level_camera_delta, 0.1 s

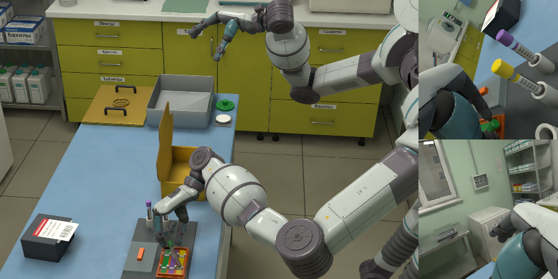R -15 777 1737, -72 63 -29, -54 -23 81, 119, tips 21 -14 152, 30 130 154, 6 130 155. L -119 1202 1289, 3 91 -41, 92 14 37, 11, tips 21 -36 153, 23 -80 155, 9 -54 93. Base. Camera 1247, 0 55 84, 100 0 0

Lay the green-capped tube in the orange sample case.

R500500500t500500500i500500500 L500504500500501500501t500500500i500500500m500500500 B500500500
